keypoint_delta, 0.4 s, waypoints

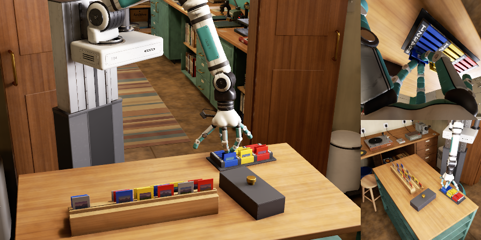R 176 787 1661, 8 99 -11, 100 -7 5, 152, tips 0 -119 127, 13 -4 146, 69 95 129, -10 13 147, -16 -5 146. Base. Camera 858, 0 38 93, 100 0 0

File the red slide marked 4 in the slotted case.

R484469486505500500496500499t500500500i500500500m500500500r500500500l500500500
